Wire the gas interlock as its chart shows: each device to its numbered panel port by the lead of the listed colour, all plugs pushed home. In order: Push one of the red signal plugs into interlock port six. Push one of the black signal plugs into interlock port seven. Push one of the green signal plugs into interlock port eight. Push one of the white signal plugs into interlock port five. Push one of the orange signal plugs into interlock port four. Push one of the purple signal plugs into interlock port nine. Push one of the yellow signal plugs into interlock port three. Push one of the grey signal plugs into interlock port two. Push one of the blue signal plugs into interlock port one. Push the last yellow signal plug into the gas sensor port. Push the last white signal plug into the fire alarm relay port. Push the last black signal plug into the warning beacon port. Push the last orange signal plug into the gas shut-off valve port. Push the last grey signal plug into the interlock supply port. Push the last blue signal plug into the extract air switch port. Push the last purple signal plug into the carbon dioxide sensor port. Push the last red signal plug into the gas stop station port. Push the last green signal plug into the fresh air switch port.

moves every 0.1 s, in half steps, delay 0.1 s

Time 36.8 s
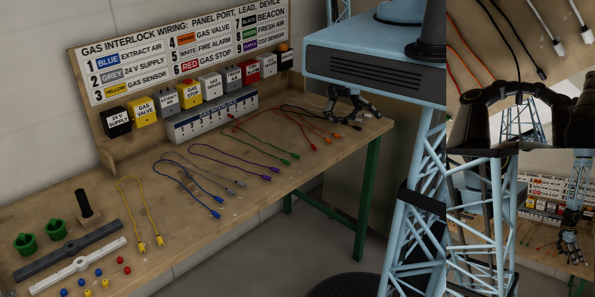C531 R605677571511599492599490507000t500487658i530625657m500507660r470621660e585493573

hold
hold
R496492500500488500500
R492482501500474498500
R486470502502458498500
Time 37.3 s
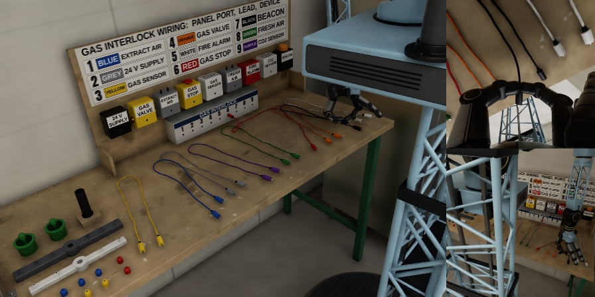C531 R604676571511599492599490510000t500487658i530626656m500507660r470624657e585492573

R480464502500446496500
R474462505500436496500
R465462508498430496500
R459466507498428496500
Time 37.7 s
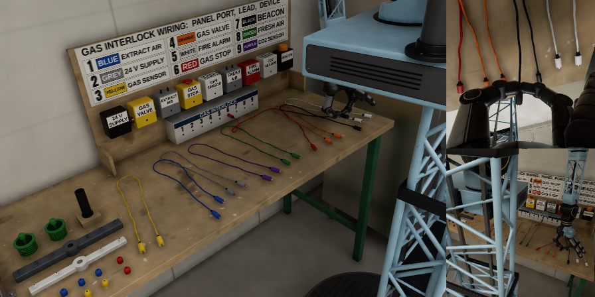C531 R600669572515599497588488546000t500487658i530626656m500507660r470624657e574486569

R453468510498428496500
R449474508496428497500
R445476513496428498500
R441480513496428500500e448482472
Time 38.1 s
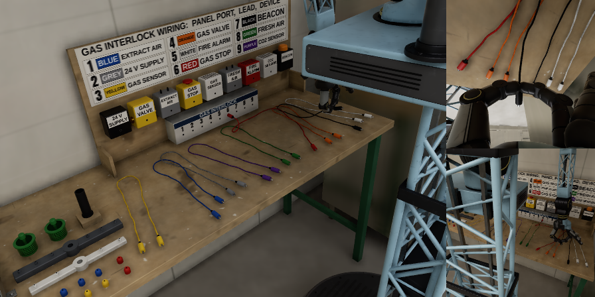C531 R591663574517598504551488585000t500487658i530626656m500507660r470624657e560480563

R437484512496428502500e457484475
R435488512497428504500e467486480
R433490514497428506500e482486486
R431494516497428506500e495490493
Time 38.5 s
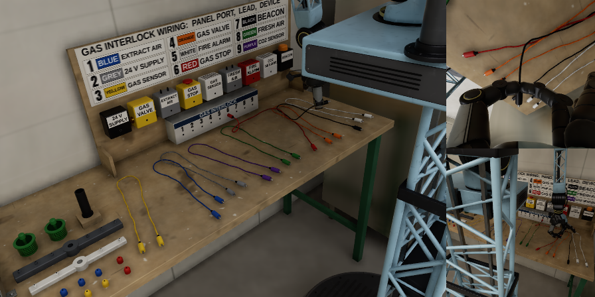C531 R577659576512599509500491600000t500487658i530626656m500507660r470624657e551477557

R432498518499428508500e502492498
R430500519499428510500e508498503
R430502519499428512500
R430506519502430514500
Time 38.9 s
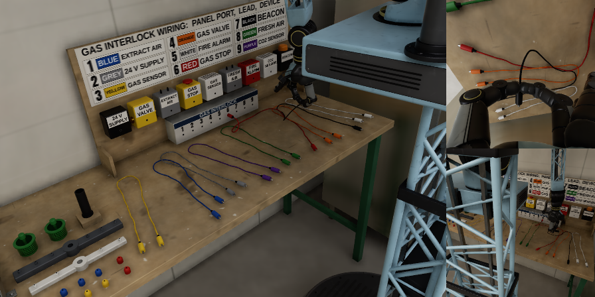C531 R562658580501599511449491586000t500487658i530626656m500507660r470624657e550475556

R432510522502430514500
R432514522503428512500
R436516524504430514500e541522525
R446516519503440512500e552524528
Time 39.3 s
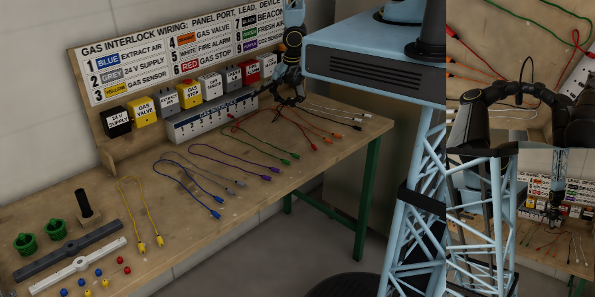C531 R547660584487599509414484548000t500487658i530626656m500507660r470624657e555477560

R456512517503450510500e558522529
R460512517503454510500e522522517
R456516519503448510500e468528500
R452520520503442508500
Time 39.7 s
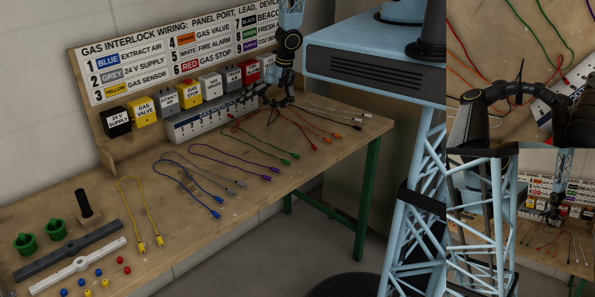C531 R537663588477597504403477509000t500487658i530626656m500507660r470624657e563482565

R450524522503436508500
R455526526503432508500
R459530527503432508500
R461530525501434506500e459556497
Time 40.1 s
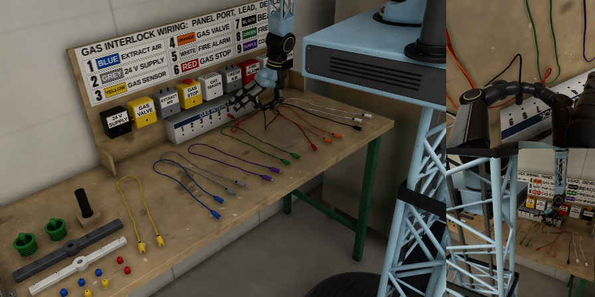C531 R526668592472596494411471464000t500487658i530626656m500507660r470624657e550491563

R467532524500450502500r500502498e466556498
R471536528502472502500
R475532523502488502500
R480522517
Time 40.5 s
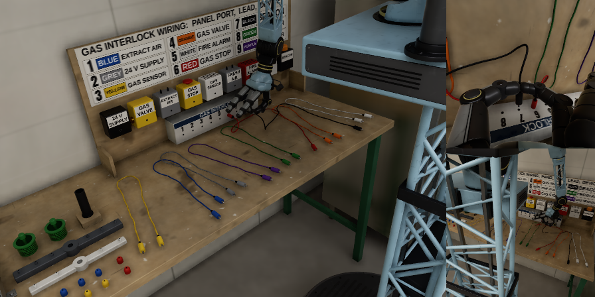C531 R519675597473595484431469434000t500487658i530626656m500507660r470625656e543503562

R485512510
R491510505500500500500
R493508505
R494504503
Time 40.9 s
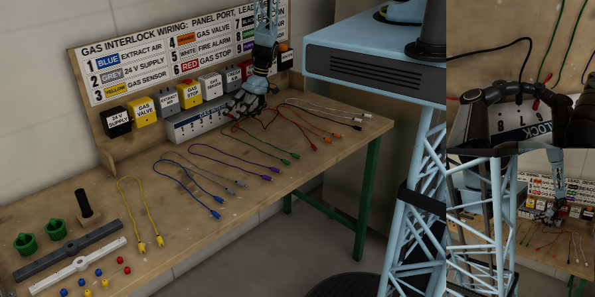C531 R516679599473595483433469433000t500487658i530626656m500507660r470626655e540508562

R496502502
R498500500
hold
hold
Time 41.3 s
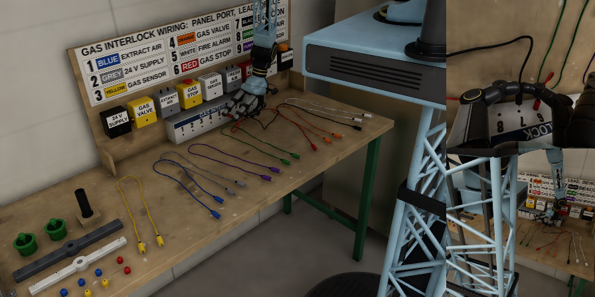C531 R515680600473595483433469433000t500487658i530626656m500507660r470626655e540509562

R498500500
R495502505
R489504507
R483504510
R481504512
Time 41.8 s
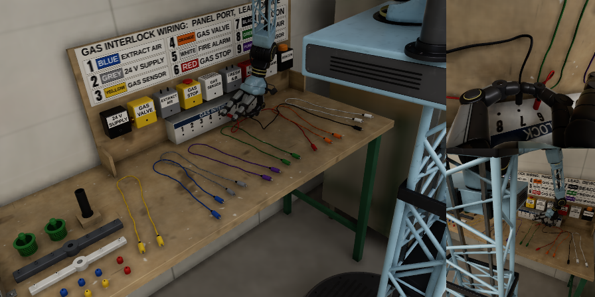C531 R514680601473595483433469433000t500487658i530626656m500507660r470626655e539510561

R484506514
R488506514
R489504509
R493504505502500500500
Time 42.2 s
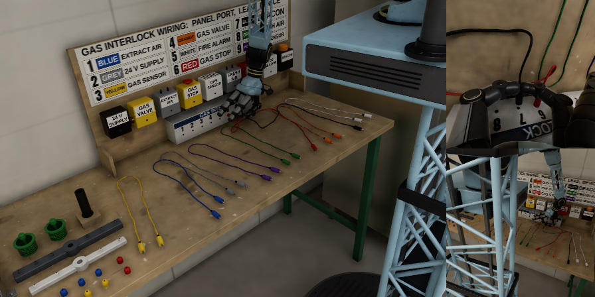C531 R510681603473595483433469433000t500487658i530626656m500507660r470626655e536513561

R493504505
R493504505
R494502503
R496500502
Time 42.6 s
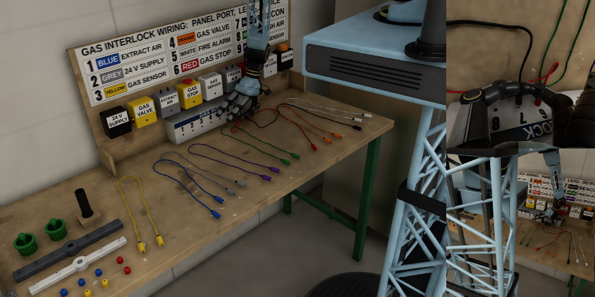C531 R509682604474595484433470433000t500487658i530626656m500507660r470626655e535515560

hold
R498498502
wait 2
R498492502
R498486500
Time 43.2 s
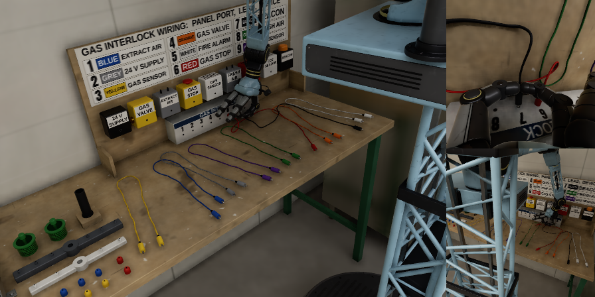C531 R508682605473595484433470433000t500487658i530626656m500507660r470626655e535515560

R498482500
R498482502
R498486504
R495492509e506496503
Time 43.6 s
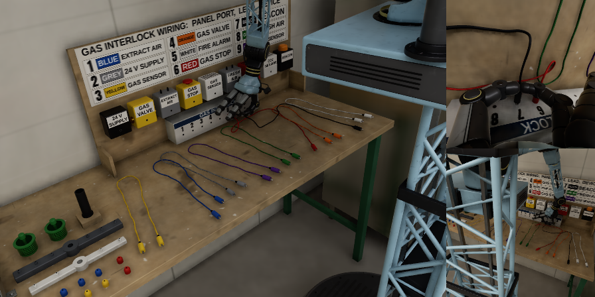C531 R508680604474595484432470433000t500487658i530626656m500507660r470626655e535513560

R493494511
R492494515
R490492515
R488492516
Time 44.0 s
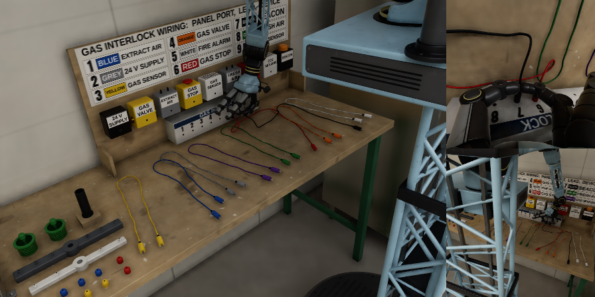C531 R508679605474595483433470433000t500487658i530626656m500507660r470626655e535513560

R492494513
hold
hold
R498494504
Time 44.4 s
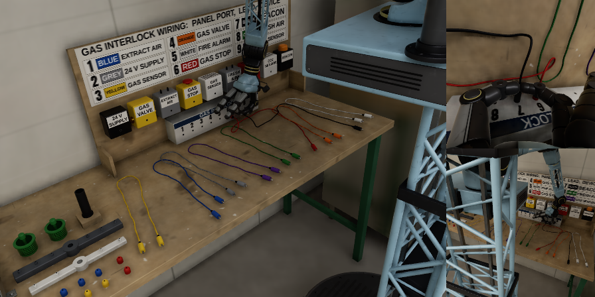C531 R507679606474595483432470433000t500487658i530626656m500507660r470626655e535513559

R502496498
hold
R502496498
hold
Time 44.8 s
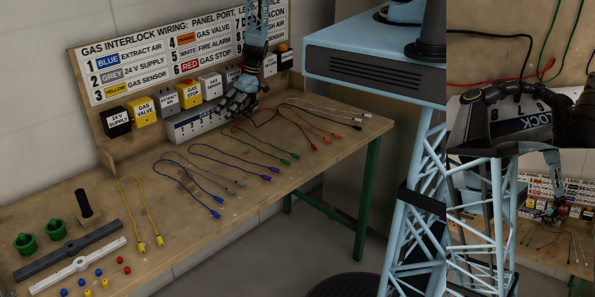C531 R507679605474595484433470433000t500487659i530626656m500507660r470626655e535512560

hold
Rt500501499i500499501m500503500r500499502
Rt500497499m500507500
Rt500493499m500512499
Rt500492500
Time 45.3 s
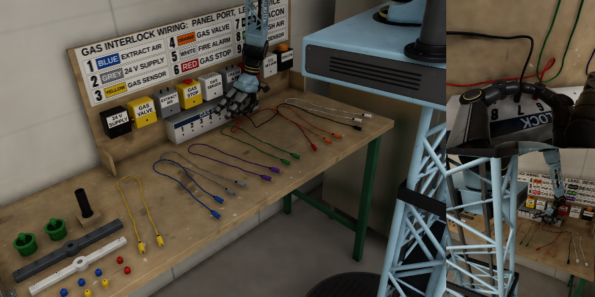C531 R508679605474595484433470433000t500486659i530625656m500509660r470626656e535512560

Rt500495500m500505500
Rt500498500
R502500500m500499501
Rt500501500
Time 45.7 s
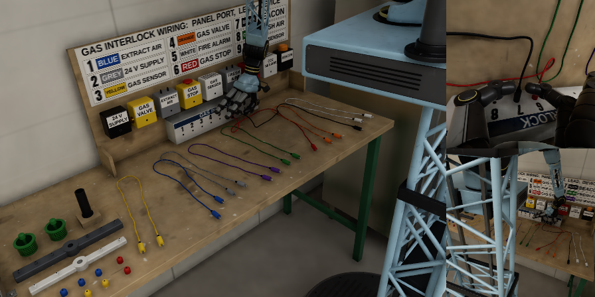C531 R508679605474595484433470433015t500480658i530625657m500518660r470625657e535512560

Rm500499500
hold
R502496498
R507482489
R513466478498504500500
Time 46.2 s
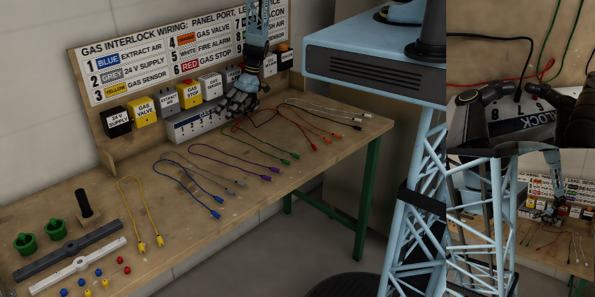C531 R508678605474595484433470433013t500481658i530625657m500517660r470625657e535512560

R522454463498520498500
R526448452499540494500
R529450442499560492500e510410483
R528454432497572490500e512414480
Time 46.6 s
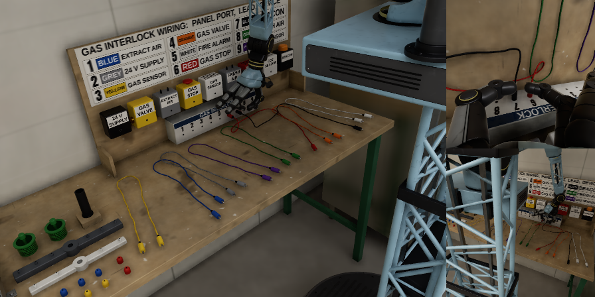C531 R512670598473595488423471444013t500481658i530625657m500517660r470625657e537499558

R529460428497576488500e505422475
R527466426496574486500e501434474
R524474433496564486500e502448480
R521482441497556488500e504462485
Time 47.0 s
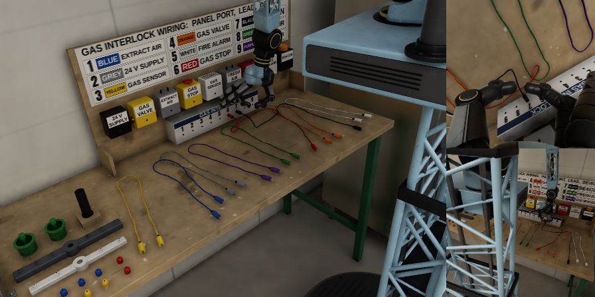C531 R518661584477597500403477493013t500481658i530625657m500517660r470625657e540482554

R519488443497550488500e474472471
R518490445497546490500e435482449
R512492446499542490500
R512494450501540490500
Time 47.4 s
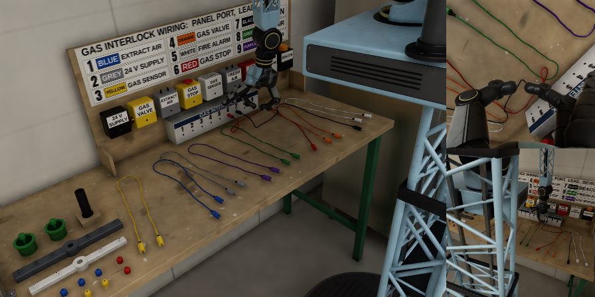C531 R523658573486599505406485531013t500481658i530625657m500517660r470625657e534475547

R518496449501544490500
R521496439501556490500
R521496427501566490500
R521500421503572490500
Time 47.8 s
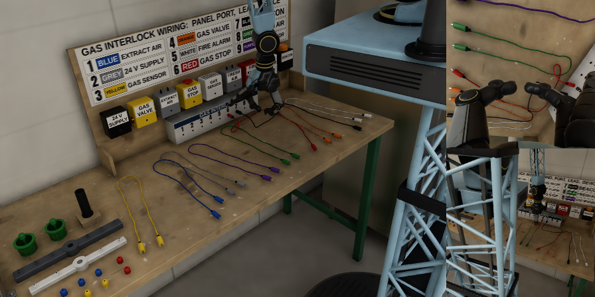C531 R526657561495600508422491562013t500481658i530625657m500517660r470625657e521474536

R522504419503574492500
R525510420503576494500
R525512424503578496500
R524516431504578498500
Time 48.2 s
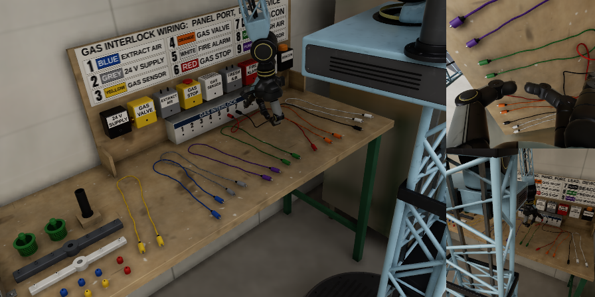C531 R531657545506599510466493594013t500481658i530625657m500517660r470625657e509475524

R523518437502576500500
R521520443500576500500e497520508
R518522451500574502500e509520525
R517522462498570504500e523520541
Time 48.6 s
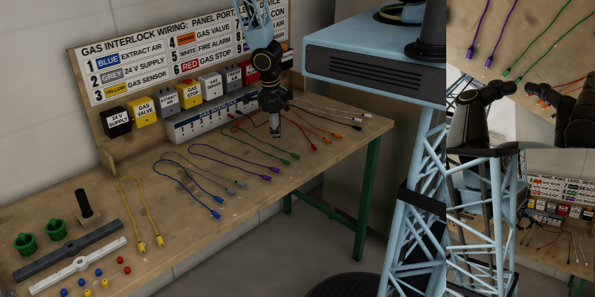C531 R537661531512599506523491597013t500481658i530625657m500517660r470625657e505479522

R514522470498562504500e535518554
R512518482496548502500e534514550
R509512489496534502500e529510539
R503506494498516502500e519504524
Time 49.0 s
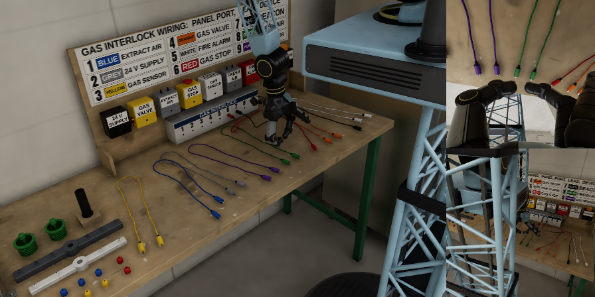C531 R540665525511599501564492577013t500481658i530625657m500517660r470625657e510483530

hold
R500500500500500500500
hold
R500500502
R500502502
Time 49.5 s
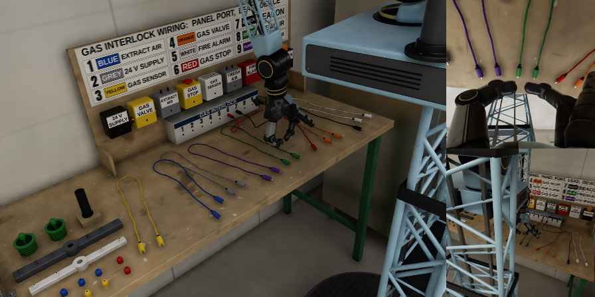C531 R540666524511599499569493572013t500481658i530625657m500517660r470625657e512484533

R498514504
R497532506
R495550509
R495560511500498500500
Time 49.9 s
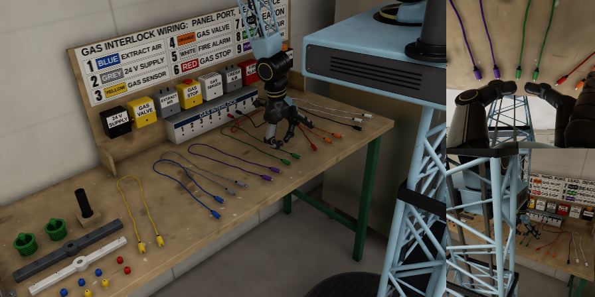C531 R540669525511599499569493572013t500481658i530625657m500517660r470625657e512487534

R497564508
R498558504
R500546502500500500500
R500530502
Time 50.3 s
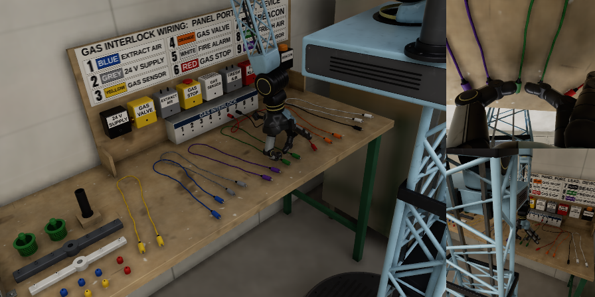C531 R539682526511599499569493572013t500481658i530625657m500517660r470625657e510500537

R500516500
R500508500
hold
hold
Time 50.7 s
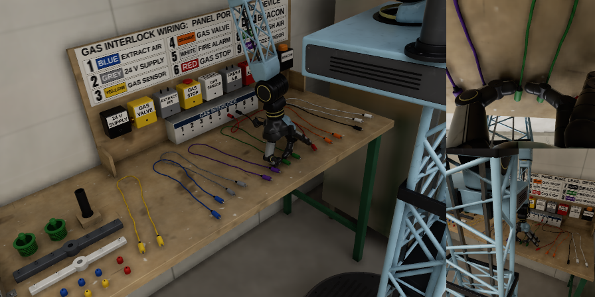C531 R539687526511599499569493572013t500481658i530625657m500517660r470625657e509505538

hold
hold
hold
Rt500502500m500498500
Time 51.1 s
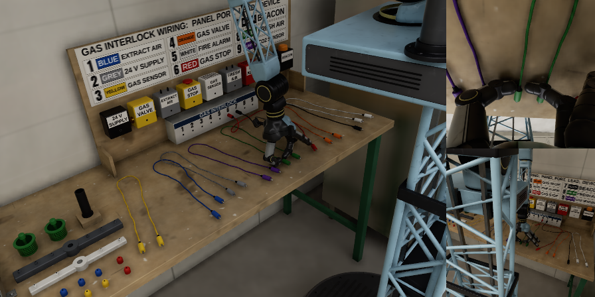C531 R539687526511599499569493572013t500481658i530625657m500517660r470625657e509505538

Rt500504500m500495500
Rt500504500
Rt500504500m500495500
Rt500504500m500495500
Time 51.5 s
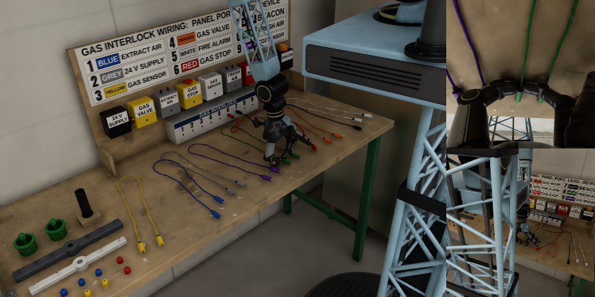C531 R539687526511599499569493572006t500484658i530625657m500513660r470625657e509505538

Rt500504500m500495500
Rt500499499m500499499
Rt500504497i500497502m500491495r500497503
R500500500t500509495i500494505m500485491r500493506
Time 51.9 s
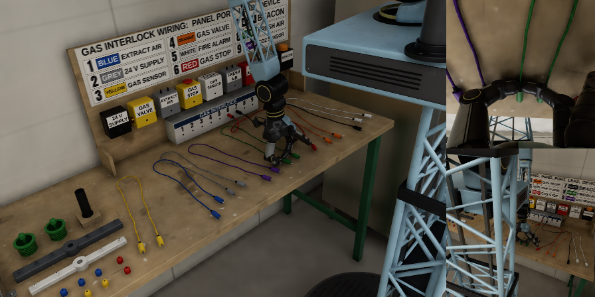C531 R539687526511599499569493572002t500486658i530625657m500511661r470625657e509505538

Rt500511494i500493506m500482489r500493506
Rt500509496i500492506m500487493r500492506
Rt500506497i500492506m500491495r500492506
R500498500t500503498i500492506m500494497
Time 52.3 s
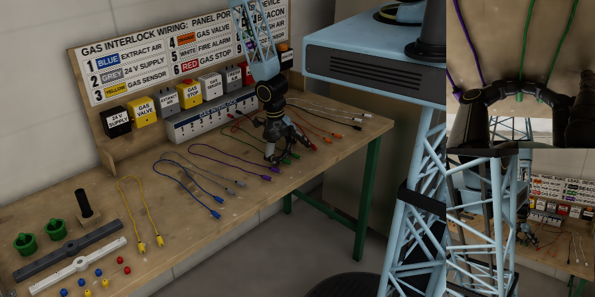C531 R539687527511599499569493572000t500487658i530616664m500509660r470616664e509505538

R500494500t500503499i500495503m500495498
R500488500i500499500r500499500
R500478500i500502498r500502499
R500470500
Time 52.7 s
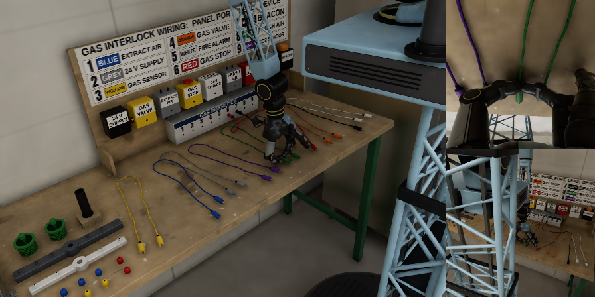C531 R539685526511599499569493572000t500487658i530610667m500509660r470611667e509503538

R500466500t500504498i500502499m500493497r500501499
R500468500m500493496r500503498
R500476500t500505497i500499501m500492495
R500484500t500506497i500497502m500491495r500499500
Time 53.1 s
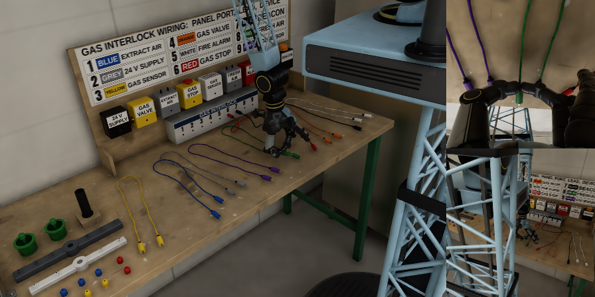C531 R539678527511599499569493572000t500487658i530613666m500508660r470615665e510496537

R502492498m500490494r500499501
Ri500497502r500498501
R500500500t500507496i500497502m500489493r500496502
Ri500497502m500488493r500498501
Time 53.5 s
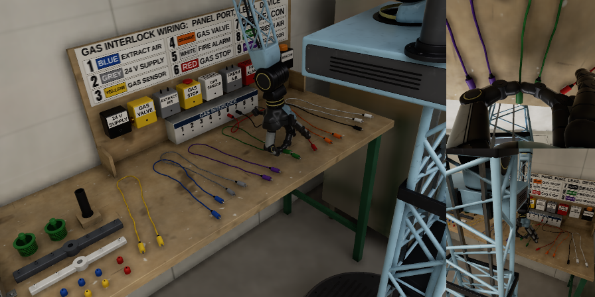C531 R539677526511599499569493572000t500487658i530610668m500508660r470614666e511494536

Ri500508494r500510492
Ri500511492
Ri500511492r500511491
Ri500509493r500507494
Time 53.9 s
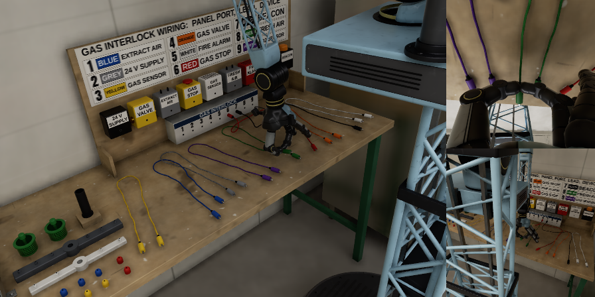C531 R539677526511599499569493572000t500488658i530617663m500508660r470621660e511494536

Ri500507494
Ri500506495
hold
hold
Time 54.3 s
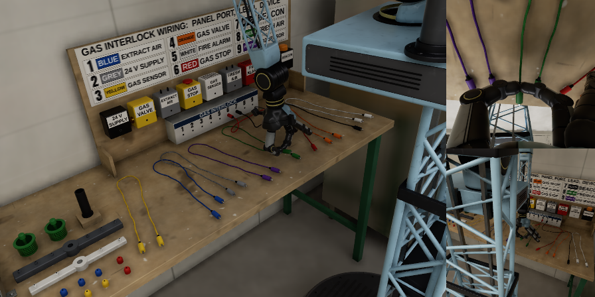C531 R539677526511599499569493572000t500488658i530627655m500508660r470627655e511494536

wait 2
R500488504502486498500
R499476508502472498500
R495464513504458500500
R499458522504446502500
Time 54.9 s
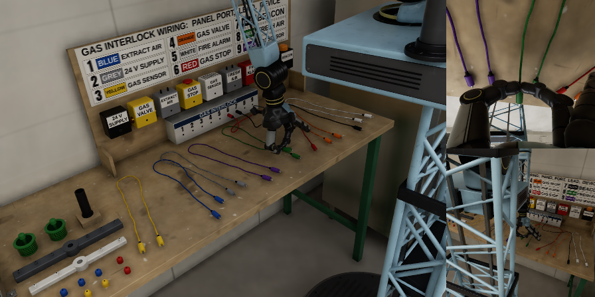C531 R539674528512599501558492581000t500488658i530626655m500508660r470626655e508490531

R500456530506434501500e469466443
R497456541508428503500e466472440
R496462547511426505500e470482449
R497466555513428506500
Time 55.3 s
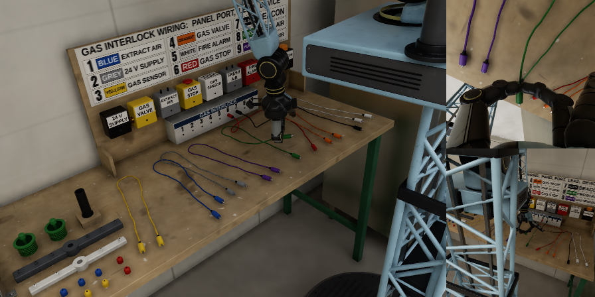C531 R538666534508599510520489597000t500488658i530626655m500508660r470626655e503485523

R499474561513428506500
R498480565513428508500
R496486569513426508500e483530490
R497492575515426506500e483542496
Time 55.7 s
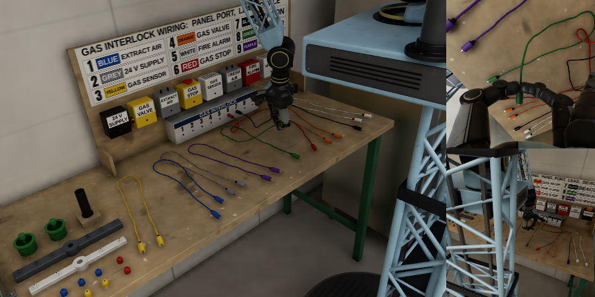C531 R537659546494598519468480593000t500488658i530626655m500508660r470627655e500484518

R496496579515428506500e491542511
R496502579513428505500e499548522
R496506581510428503500e503552528
R496510583510428503500e508554533
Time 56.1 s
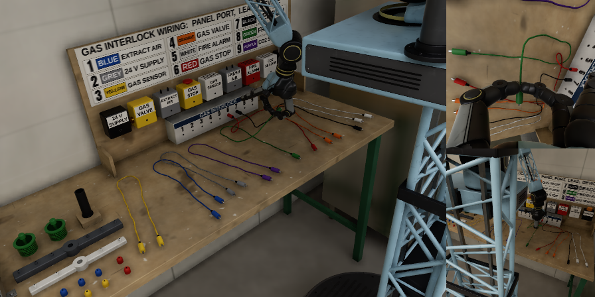C531 R536658562479596521425471560000t500488658i530626655m500508660r470626655e498492520

R492514584510426501500e513556537
R492520582508426499500e515556538
R490524580504428498500e517558538
R489528576502428498500e519560538
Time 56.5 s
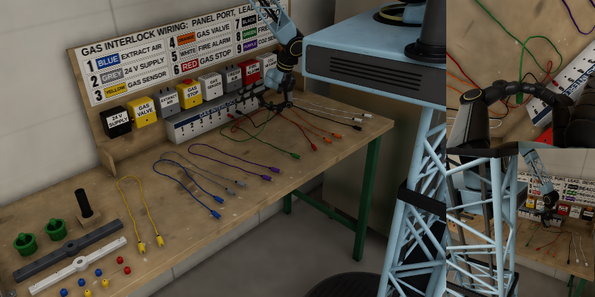C531 R534661579470594512406468510000t500488658i530626655m500508660r470626655e500504527

R487530572502426498500e521568538
R486532568500426498500e520572534
R485536560498430498500
R484538552498438498500
